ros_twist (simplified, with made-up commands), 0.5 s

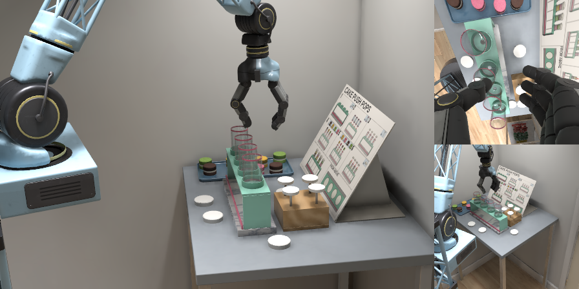R 679 158 243, 3 -2 -100, 88 -47 3, 54, tips 0 -40 176, 30 38 178, 0 38 178, -30 38 178. Base. Camera -34 -1367 761, 34 88 -33, 93 -37 -4

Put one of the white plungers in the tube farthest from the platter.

twist: {linear: {x: 0.077, y: -0.257, z: -0.113}, angular: {x: 0.00, y: 0.00, z: -0.62}}
gripper: {position: 0.055}
thumb: {thumb_x: 0.000, thumb_y: 0.000, thumb_z: 0.000}
index: {index_x: 0.000, index_y: 0.000, index_z: 0.000}
middle: {middle_x: 0.000, middle_y: 0.000, middle_z: 0.000}
ring: {ring_x: 0.000, ring_y: 0.000, ring_z: 0.000}
cmd_vel: {linear: {x: 0.000, y: 0.000}, angular: {z: 0.000}}
